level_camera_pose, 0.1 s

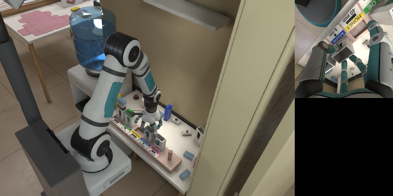R 44 1063 903, 0 100 -2, 79 1 62, 36, tips 0 -28 147, 89 -29 145, 14 19 147, -15 23 145, -89 -29 145. Base. Camera 1185, 2 68 74, 100 -3 0
R511766476500600498579501562036t500500500i500500500m500500500r500500500l500500500 B500500500

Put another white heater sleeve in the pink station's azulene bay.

R511766476500600498579501562037t500499500m501501500
